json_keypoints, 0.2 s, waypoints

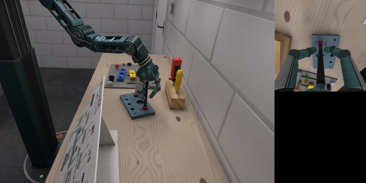R 590 -277 99, 0 0 -100, -99 17 0, 27, tips 0 -21 152, 18 11 152, -19 11 152. Base. Camera 499 -1008 547, 6 86 -51, 100 -4 4
{"arm": {"points": [589.7, -276.9, 218.8, 612.9, -281.2, 98.8, 567.1, -273.2, 98.7], "thumb": [0.0, -21.4, 151.7], "index": [18.3, 10.6, 152.1], "middle": [-19.1, 11.0, 151.9]}, "base": [0.0, 0.0, 0.000]}

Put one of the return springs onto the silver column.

{"arm": {"points": [589.8, -276.9, 218.8, 615.2, -281.6, 98.9, 564.9, -272.8, 98.8], "thumb": [0.0, -23.1, 151.7], "index": [20.0, 11.4, 152.1], "middle": [-21.4, 12.2, 151.9]}, "base": [0.1, 0.0, 0.000]}
